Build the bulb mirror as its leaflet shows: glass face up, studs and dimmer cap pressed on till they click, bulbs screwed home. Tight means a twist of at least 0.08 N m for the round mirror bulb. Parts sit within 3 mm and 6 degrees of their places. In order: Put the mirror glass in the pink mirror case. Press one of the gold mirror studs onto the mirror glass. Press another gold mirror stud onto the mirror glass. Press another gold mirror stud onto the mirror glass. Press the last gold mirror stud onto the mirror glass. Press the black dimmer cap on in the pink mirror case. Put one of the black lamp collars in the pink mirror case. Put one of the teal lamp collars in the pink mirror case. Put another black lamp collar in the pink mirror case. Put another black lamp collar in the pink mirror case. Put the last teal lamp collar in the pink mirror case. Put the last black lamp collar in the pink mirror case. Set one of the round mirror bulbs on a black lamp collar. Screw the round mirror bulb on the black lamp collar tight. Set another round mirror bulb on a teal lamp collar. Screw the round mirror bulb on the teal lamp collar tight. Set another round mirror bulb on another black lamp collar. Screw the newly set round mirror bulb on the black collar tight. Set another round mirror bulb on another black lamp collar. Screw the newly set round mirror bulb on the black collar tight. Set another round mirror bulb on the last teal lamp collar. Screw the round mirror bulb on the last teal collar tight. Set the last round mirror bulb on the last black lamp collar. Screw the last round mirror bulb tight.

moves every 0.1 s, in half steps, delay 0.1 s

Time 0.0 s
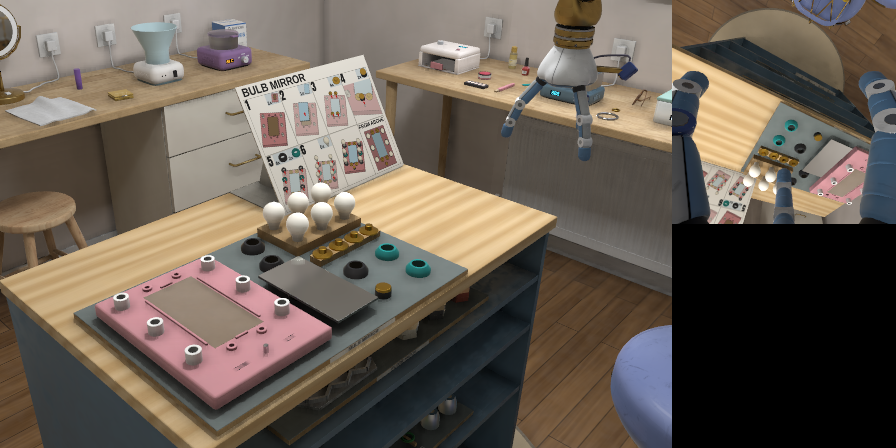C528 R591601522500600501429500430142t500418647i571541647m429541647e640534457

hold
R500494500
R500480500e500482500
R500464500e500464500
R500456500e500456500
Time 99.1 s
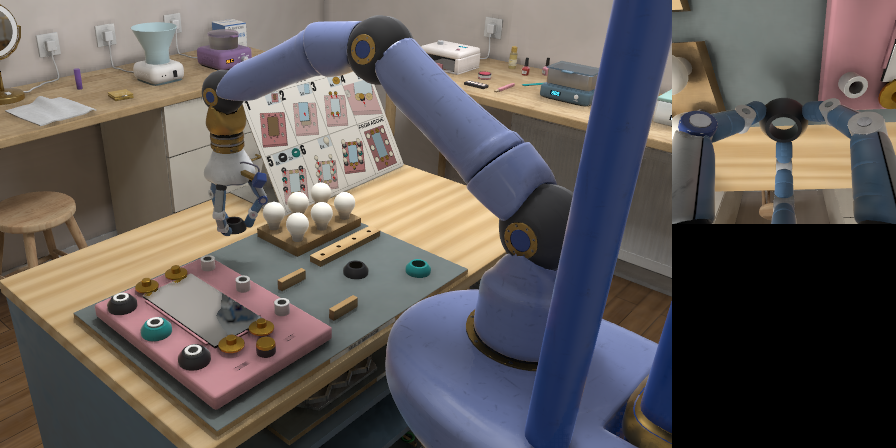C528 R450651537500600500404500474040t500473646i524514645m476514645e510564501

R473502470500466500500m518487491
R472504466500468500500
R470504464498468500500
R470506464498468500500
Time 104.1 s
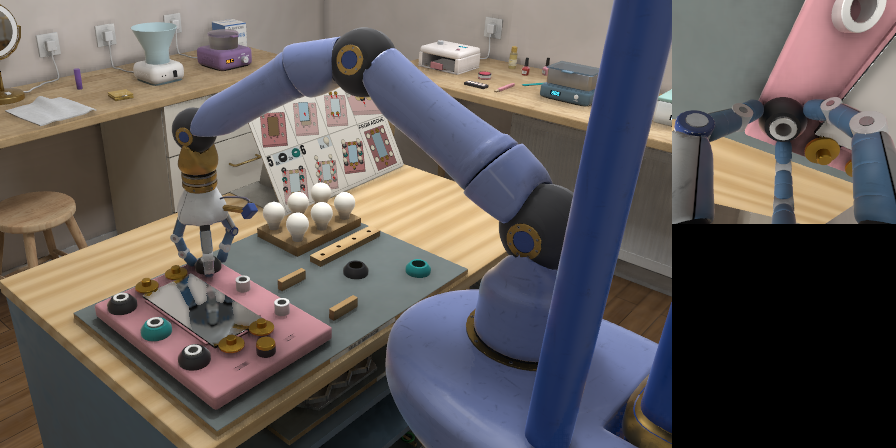C528 R441662520500600500428500431045t500469646i526515646m474515645e504567497

R492484503i504502500
R497464505
R526460508t500499500m498501500
R560466510t500499501i502501501m499501501
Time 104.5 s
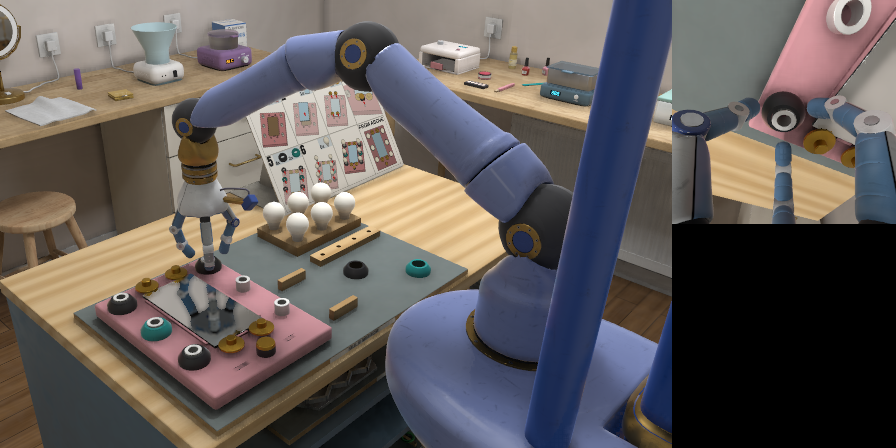C528 R442657520500600500428500431052t500466646i529517646m470516646e505565497

R585478512m499501501
R598490514t500499500
R604496513m500501500
R604498513
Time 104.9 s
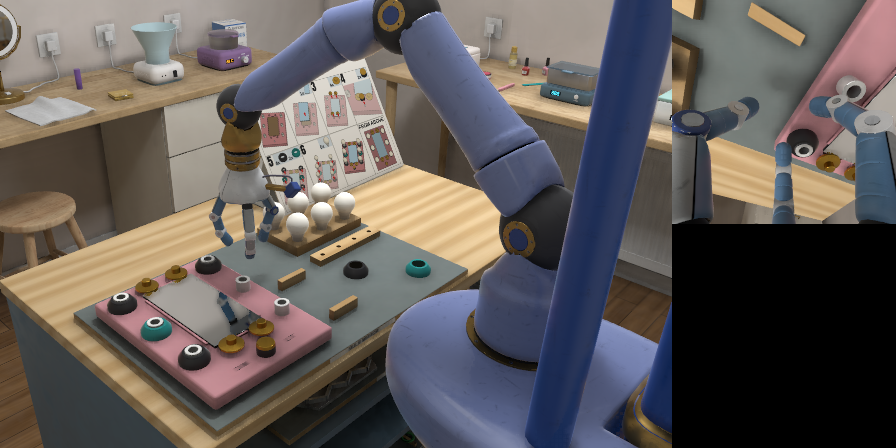C528 R465653523499600501428500431055t500465647i531518647m469517647e522549497

R604500513
R604502515
R604502515498500498500
R604502513
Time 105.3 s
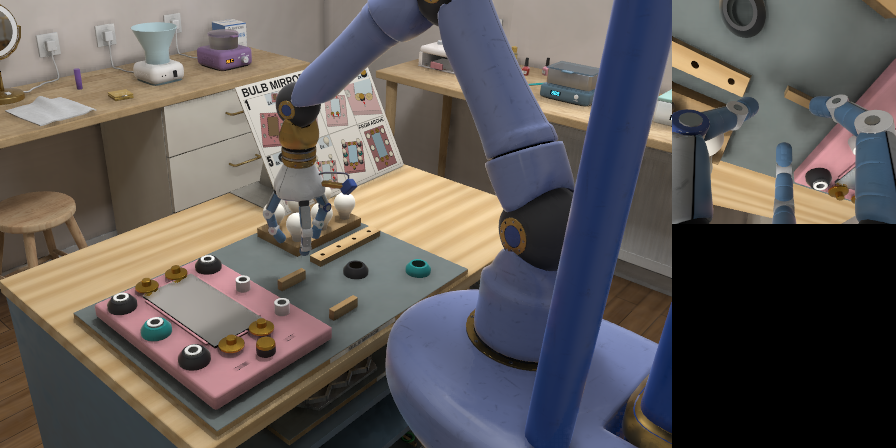C528 R489652525500600500428500431055t500464646i531518647m469518646e536540495

R602502514
R602502514
R604504513
R604506515
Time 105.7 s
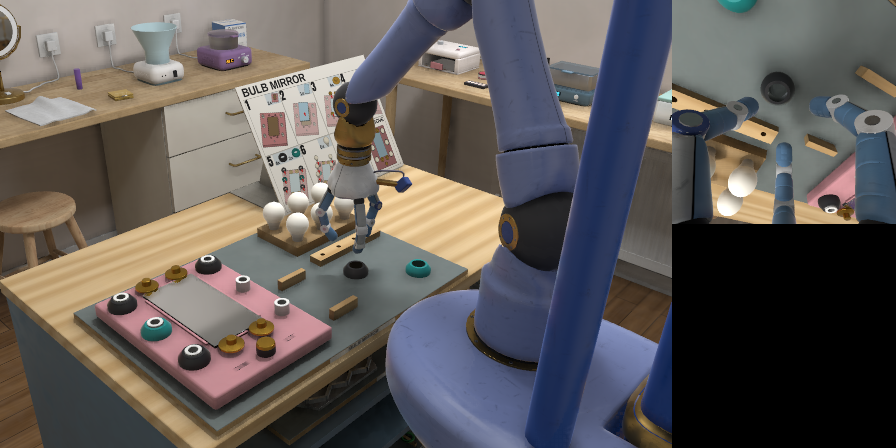C528 R513653528500600500428500431055t500464646i531518647m469518646e548534492

R598512514
R591522513
R575532512
R556540509
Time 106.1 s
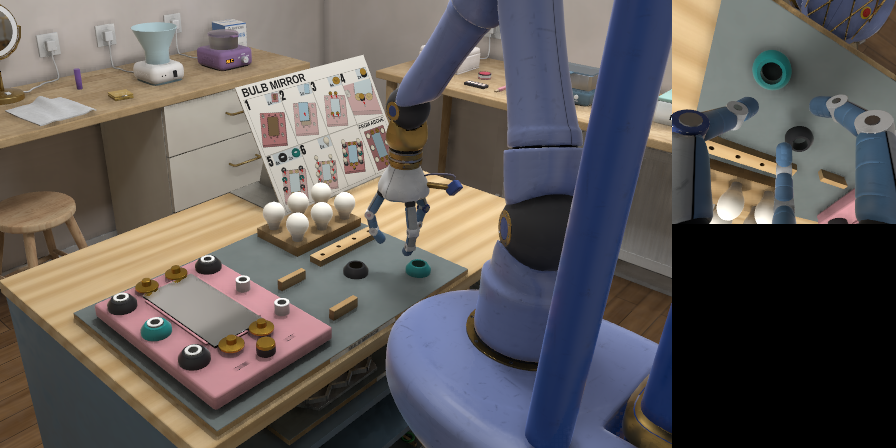C528 R533657530500600500428500430055t500464646i531518647m469518646e556533492

R532540507
R513536504
R501524504500500500500
hold
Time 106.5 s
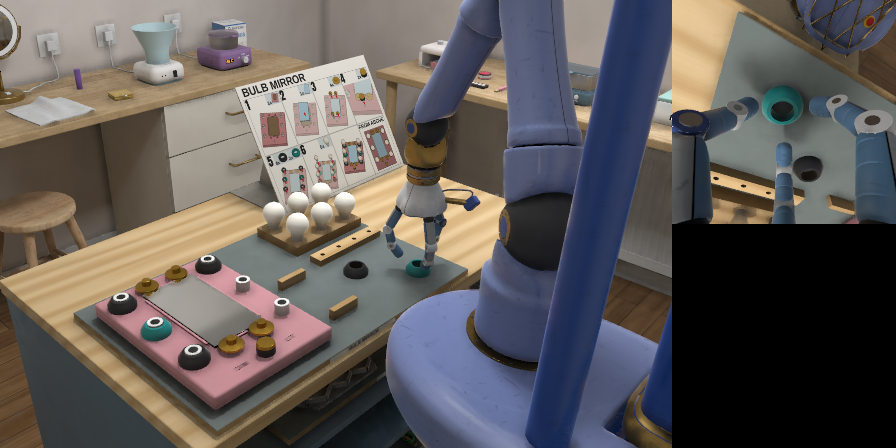C528 R538664531500600500428500431055t500464646i531518647m469518646e557536496

hold
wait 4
R499504504
hold
hold
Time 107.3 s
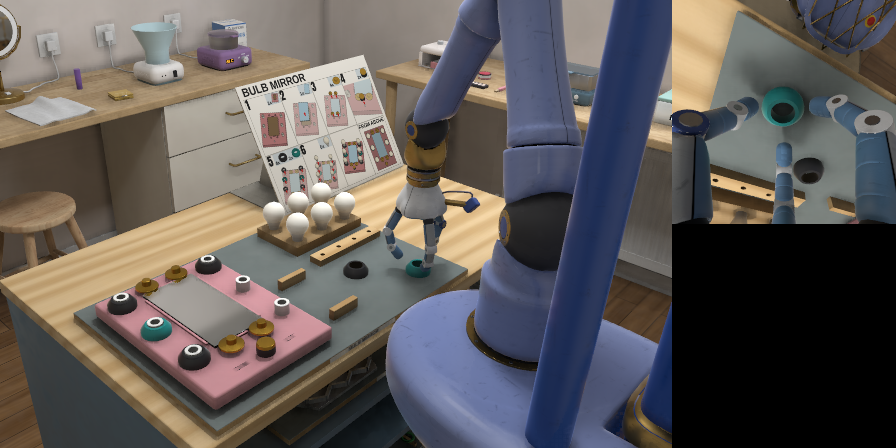C528 R538664531500600500428500431055t500464646i531518647m469518646e557536497

hold
R498522502t500505500i495498500m504498500
R501538504
R499532504i495498500m504498500
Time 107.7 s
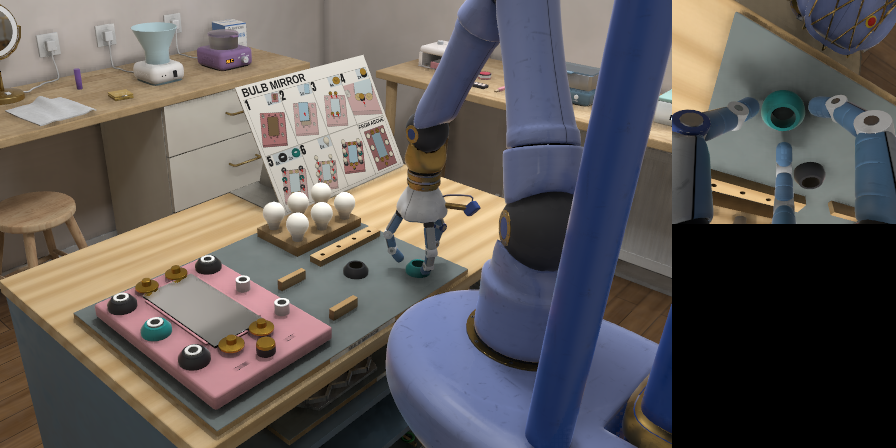C528 R538668531500600500428500430049t500468646i528516647m472517646e556538499

R498520502t500504500i495497500m504498500
Rt500504500i496497500m504498500
Rt500504500i496497500m504498500
Rt500502499i496498499m503498499
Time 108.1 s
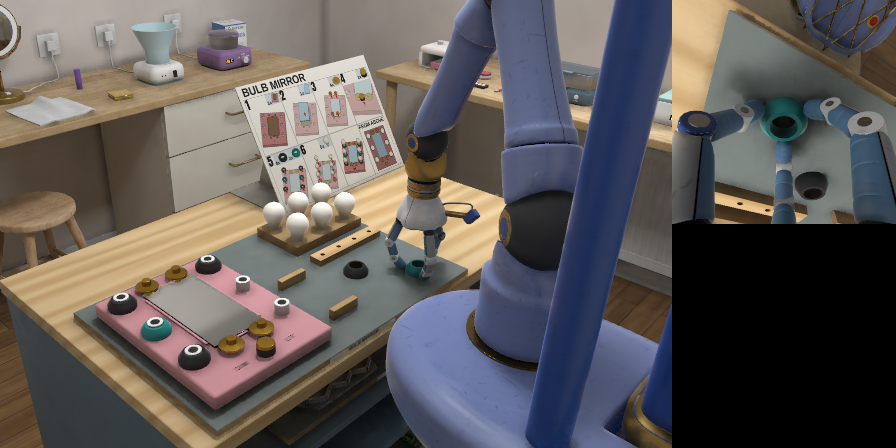C528 R538669531500600500428500431043t500471647i526515647m474515647e556539500

Rt500509497i487493495m511493496
Rt500515494i480488490m519489491
Rt500517493i478487489m521488490
R497500505i480487490
R496492503
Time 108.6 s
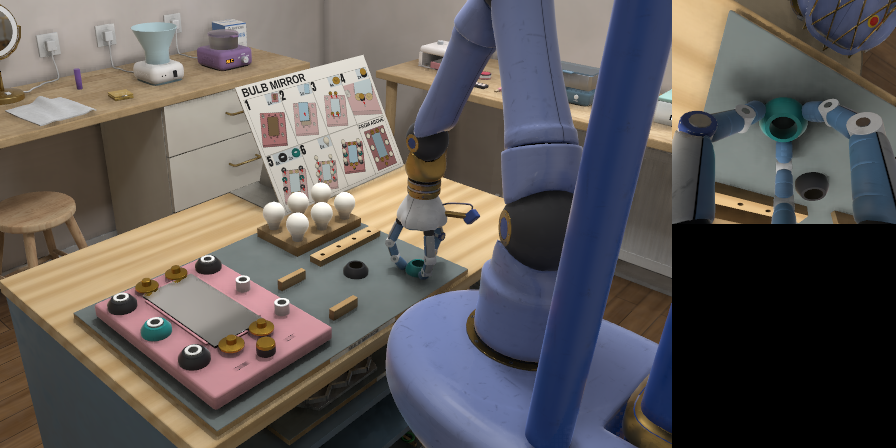C528 R539669531500600500428500431040t500472646i523514646m476514646e555539500

R496476503
R490462502
R473448496
R451440488
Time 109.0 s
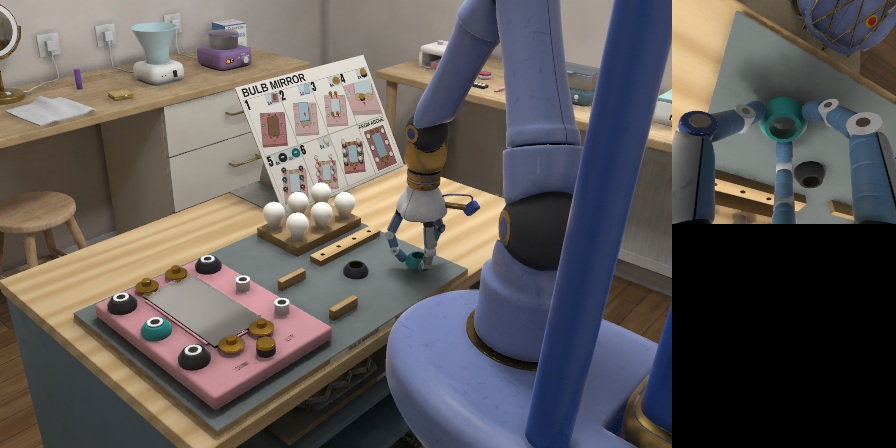C528 R537662530500600500428500431039t500472646i523514646m476514645e556535494

R428450479
R411466474
R402482471
R400492470
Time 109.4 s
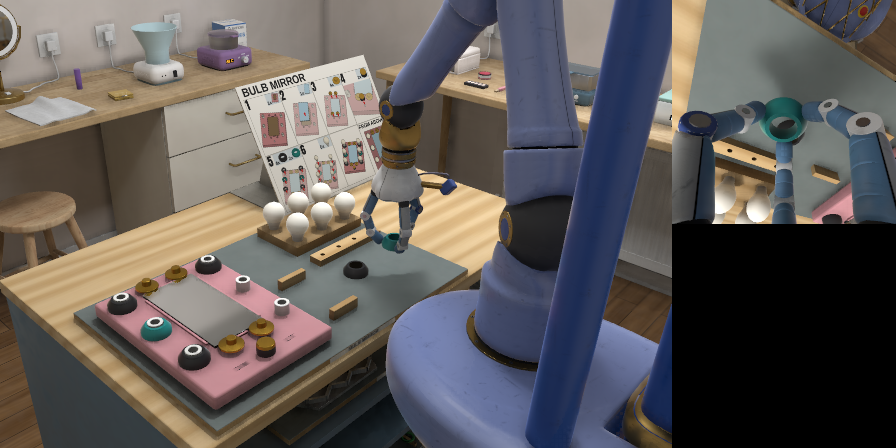C528 R524652526500600501428501431039t500472646i523514646m476514645e553532488

R398498468
R398502468
R398502468
R398502468
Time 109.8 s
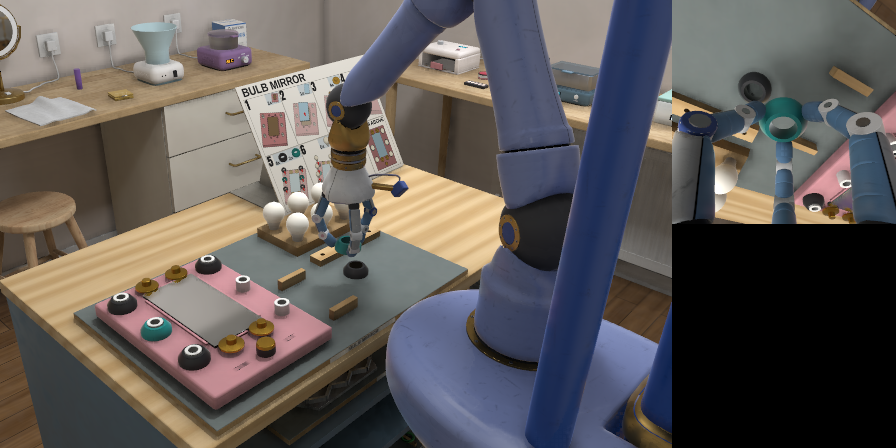C528 R499651517501600500428501431039t500472646i523514646m476514645e540535489

R396502468i481486490m519488491
R396504468
R400506470
R406506471
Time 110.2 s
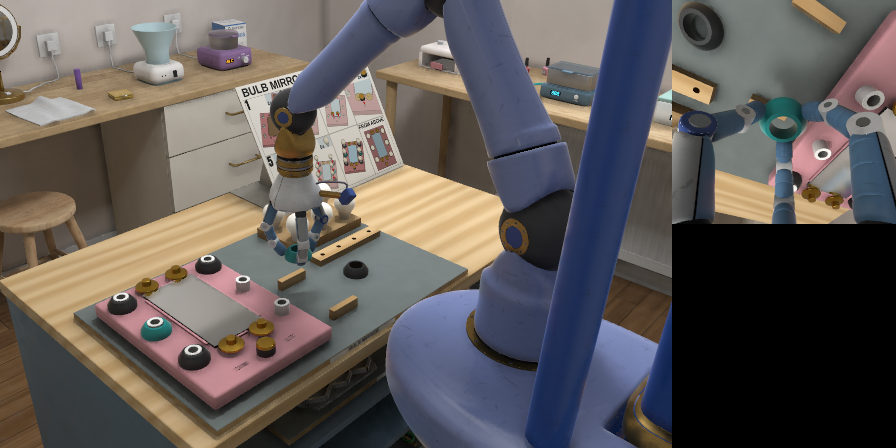C528 R477651509501600500428500431039t500472646i524514646m476514645e528540490

R419508475
R432510481
R451516488
R471520495
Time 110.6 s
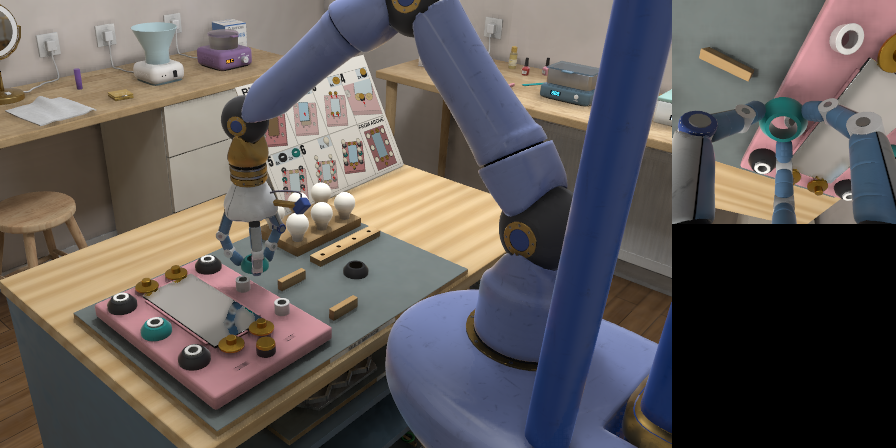C528 R461653504500600500428500431039t500472646i524514646m476514645e518546490

R486514498
R492504501
hold
hold
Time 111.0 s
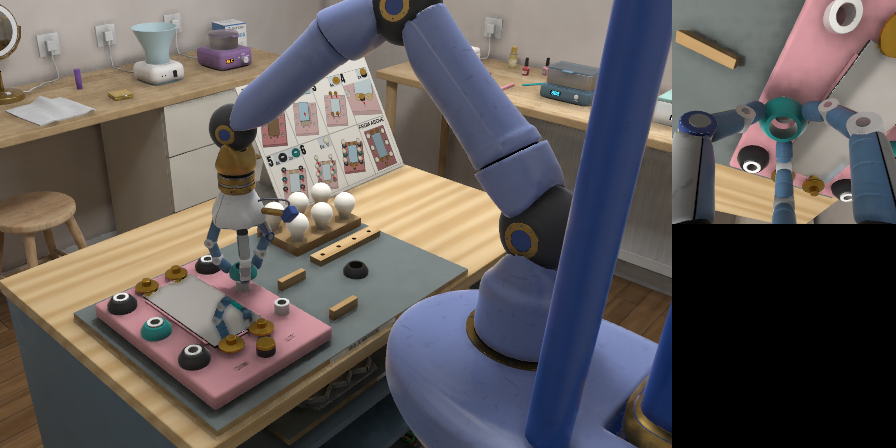C528 R459655503500600500428500431039t500472646i524514646m476514645e517547490

Rt500517493m518487491
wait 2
R494500501
hold
R494502503
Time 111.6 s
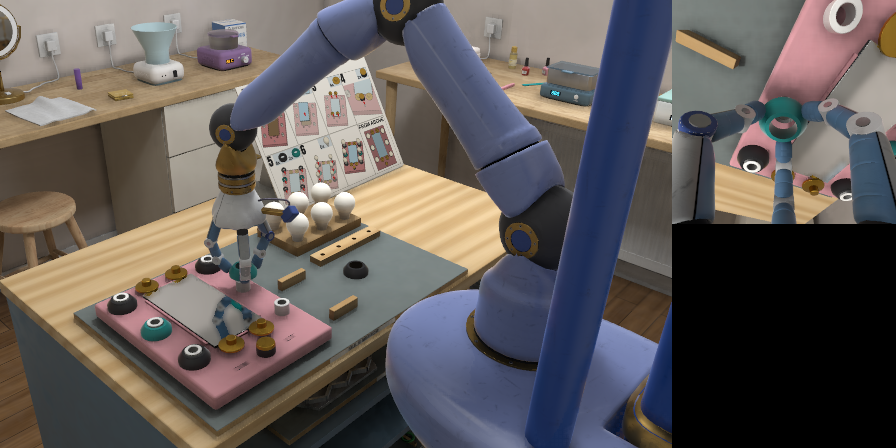C528 R459655503500600500428500431039t500472646i524514646m476514645e517547490

R494502503
hold
R494504501
R494510501
R496512503
R496512503
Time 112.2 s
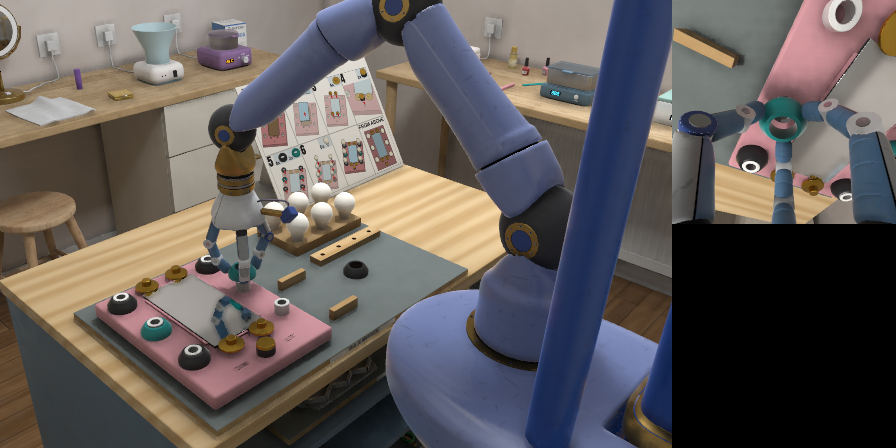C528 R459656503500600500428500431039t500472646i524514646m476514645e517547490

R496512501i482486490
R494512501
R494512503
R496512503
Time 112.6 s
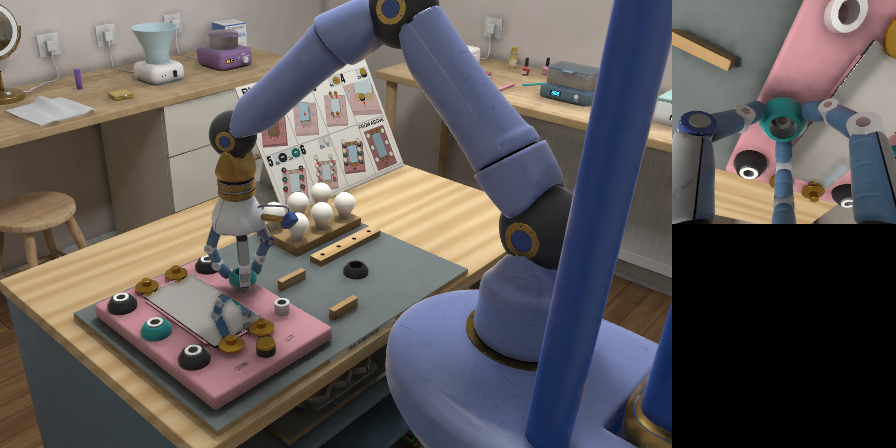C528 R459658502500600500428500431039t500472646i524513646m476514645e516549491

R496510503
R494510503
R494512503
R496512503
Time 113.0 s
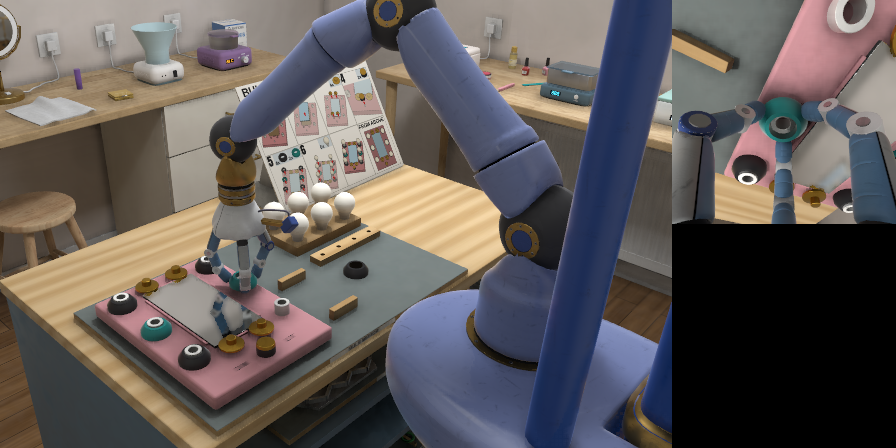C528 R459660502500600500428500431039t500472646i524513646m476514645e515549491

R496512503
R496510503
R494506503
hold
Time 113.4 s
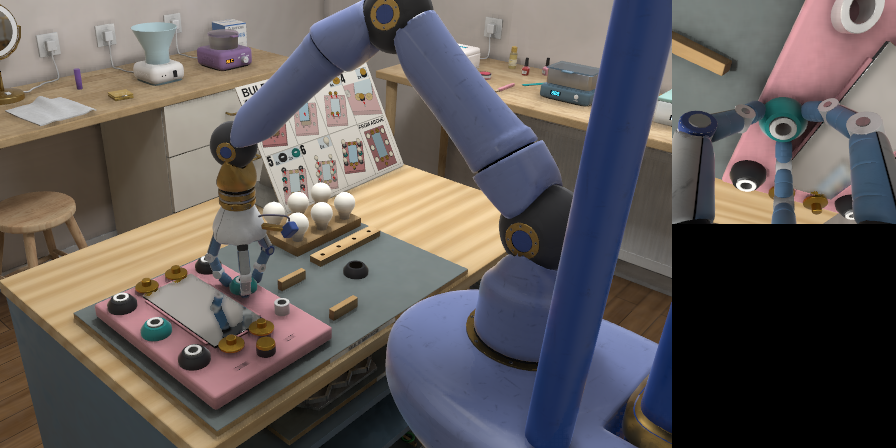C528 R459662502500600500428500431039t500472646i524513646m476514645e515550491

hold
Rt500514494i486488493m515489493
R496504503t500505498i494495498m506496498
Rt500499500i500501500m500501500
Rt500499500i501501500m499501500
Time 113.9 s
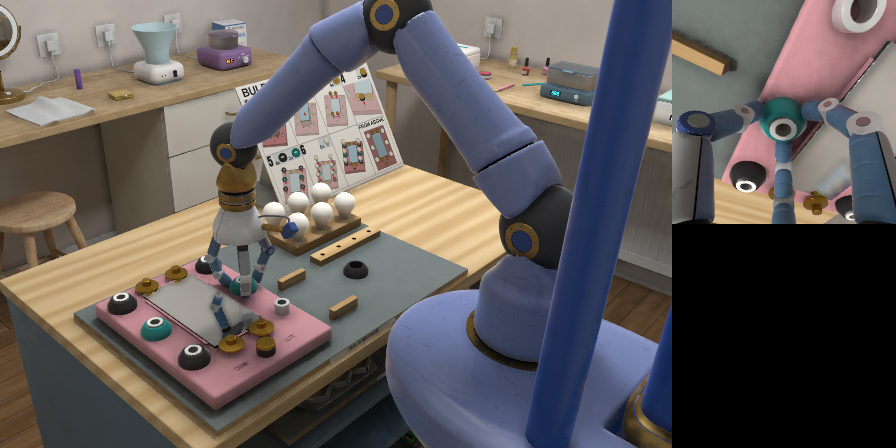C528 R459662502500600500428500431042t500470646i525514646m475514646e514550491

Rt500499500i501501500m498501500
R494502503t500498500i502501500m498501500
R494486503t500496500i505503500m496502500
R499468504t500495500i506503500m495503500
R523466517
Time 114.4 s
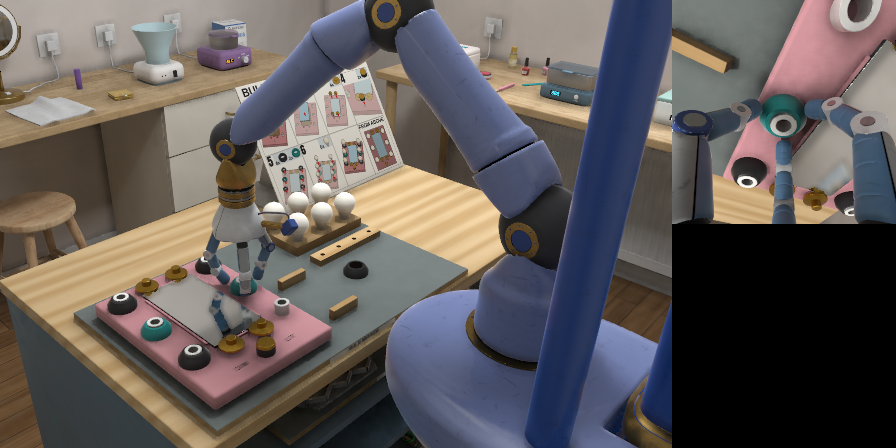C528 R459660503500600500428500431049t500467646i528516646m472516646e515550491

R550474530m498501501
R569484539
R578492546
R583498547
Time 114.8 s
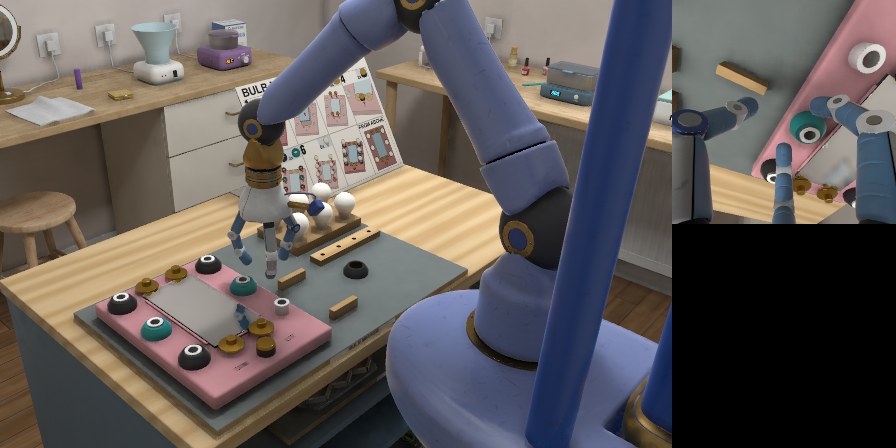C528 R474654511499600500428499431056t500464646i531518646m469518647e527542492

R583502549
R585504549i500500501
R583506547
R578512544
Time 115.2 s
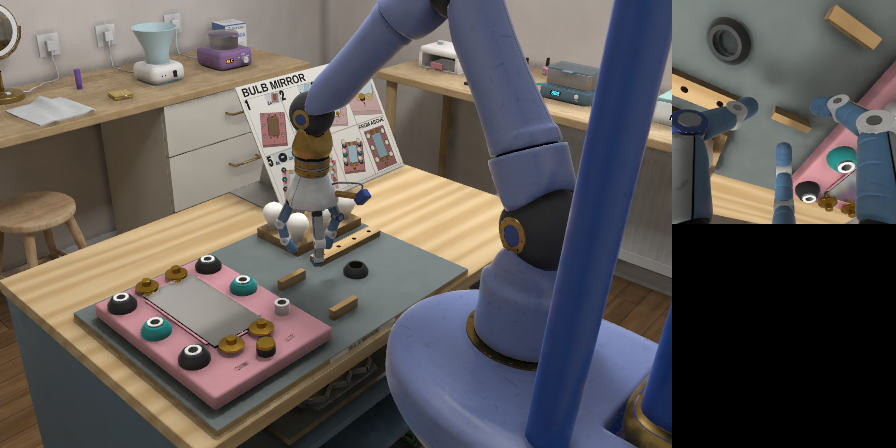C528 R494655521499600500428499430056t500464646i532518647m469518647e538538494

R572520543
R558526535
R541532526
R521534517
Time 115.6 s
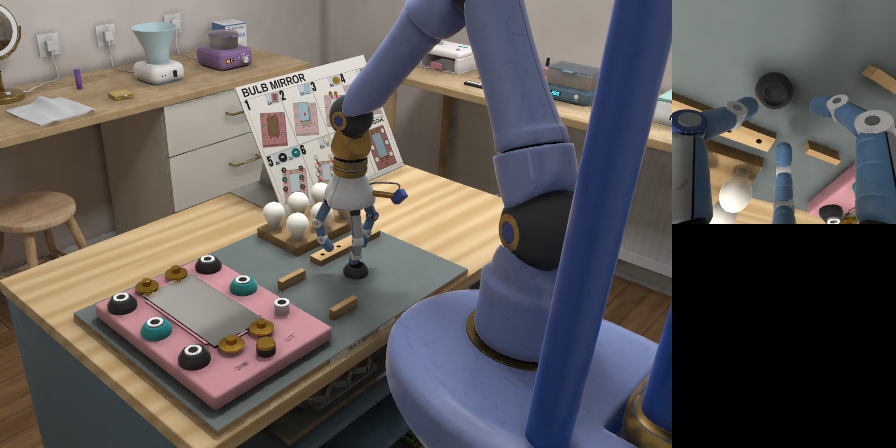C528 R506659527500600500428500431056t500464646i531518647m469518647e543538496

R508532509
R501520504
R496508503
hold
